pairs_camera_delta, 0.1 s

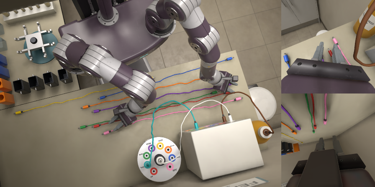R -127 153 1224, -61 57 55, 56 80 -21, 31. L 467 -29 1288, 74 28 60, -33 94 -3, 31. Base. Camera 1343, 0 -15 -99

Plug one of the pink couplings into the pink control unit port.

R: position x=+1 y=+11 z=+35 rotation rx=+1.6 ry=-7.5 rz=-5.9 | L: position x=+1 y=+33 z=+0 rotation rx=-7.5 ry=+3.2 rz=-2.0 | base forward=+0 left=+0 turn_left=+0.0
